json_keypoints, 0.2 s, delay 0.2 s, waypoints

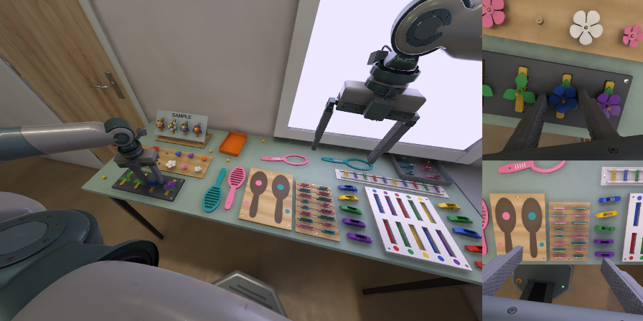R 511 -108 296, 0 0 -100, 0 -100 0, 128. L 364 524 29, 0 0 -100, 44 -90 0, 51. Base. Camera 128 31 593, 63 25 -74, 36 -93 0
{"right": {"points": [511.3, -107.7, 415.8, 511.1, -34.0, 295.7, 511.0, -182.0, 295.9]}, "left": {"points": [363.2, 524.5, 148.6, 379.4, 492.5, 28.7, 347.9, 556.4, 28.5]}, "base": [0.0, 0.0, 0.000]}

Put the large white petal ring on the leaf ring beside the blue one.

{"right": {"points": [510.9, -108.0, 415.9, 510.9, -34.2, 295.8, 510.8, -182.2, 296.0]}, "left": {"points": [413.5, 525.1, 176.0, 432.5, 494.6, 56.1, 395.4, 555.4, 55.9]}, "base": [0.0, -0.4, 0.000]}
